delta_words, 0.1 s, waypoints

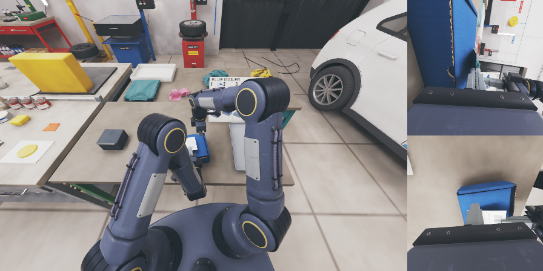R -19 575 478, 0 100 -1, 14 -1 -99, 0. L -71 601 386, -18 19 96, -4 -98 19, 0. Base. Camera 1588, 0 78 63, 100 0 0

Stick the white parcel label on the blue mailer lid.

R left 47 down 15 near 8 tipaway 0 L left 1 down 14 near 4 tipnear 4 tipright 1 close 1 B501500500
